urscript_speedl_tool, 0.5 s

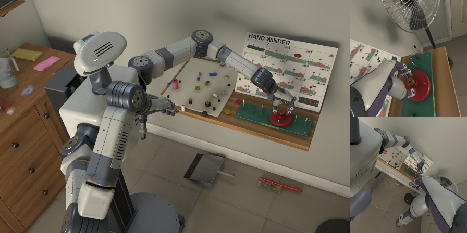R -127 728 722, -1 100 0, 53 0 85, 96, tips 15 -12 123, 21 106 124, 4 106 125, -13 107 122, -28 104 102. L 384 1124 1135, 0 100 0, -100 0 -5, 31, tips 14 -24 124, 24 -70 125, 6 -70 126, -10 -40 66, -21 -39 59. Base. Camera 1186, -6 70 71, 100 9 0

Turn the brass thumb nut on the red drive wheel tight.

speedl(in_tool([0.000, 0.000, 0.000, 0.00, 0.00, 0.00]), a=5) # right
rq_move(0) # right
set_thumb([0.000, 0.000, 0.000]) # right
set_index([0.000, 0.000, 0.000]) # right
set_middle([0.000, 0.000, 0.000]) # right
set_ring([0.000, 0.000, 0.000]) # right
set_little([0.000, 0.000, 0.000]) # right
speedl(in_tool([0.000, -0.001, 0.000, 0.01, 0.00, -1.82]), a=5) # left
rq_move(171) # left
set_thumb([0.000, 0.000, 0.000]) # left
set_index([0.000, 0.000, 0.000]) # left
set_middle([0.000, 0.000, 0.000]) # left
set_ring([0.000, 0.000, 0.000]) # left
set_little([0.000, 0.000, 0.000]) # left
set_base([0.000, 0.000, 0.000])
